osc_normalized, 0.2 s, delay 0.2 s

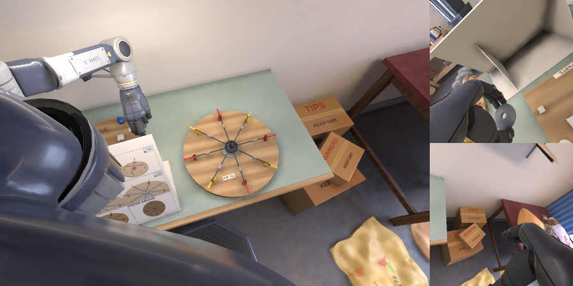R 363 -401 1253, 0 0 -100, 100 0 0, 96, tips 15 -12 123, 21 106 124, 4 106 125, -13 107 122, -28 104 102. L 331 426 908, 0 1 -100, 74 67 1, 42, tips 15 -19 124, 24 -76 125, 6 -76 125, -10 -42 56, -22 -41 51. Base. Head 25 62. Camera 90 27 1505, 42 20 -88, 42 -91 0

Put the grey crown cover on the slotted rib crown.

[0.000, 0.000, 0.000, 0.000, 0.000, 0.000, -1.00, 0.000, 0.000, 0.000, 0.000, 0.000, 0.000, 0.000, 0.000, 0.000, 0.000, 0.000, 0.000, 0.000, 0.000, 0.000, 0.104, -0.325, 0.001, 0.000, 0.000, 0.000, 0.43, 0.000, 0.000, 0.000, 0.000, 0.000, 0.000, 0.000, 0.000, 0.000, 0.000, 0.000, 0.000, 0.000, 0.000, 0.000, 0.000, 0.000, 0.000, 0.000, 0.000]
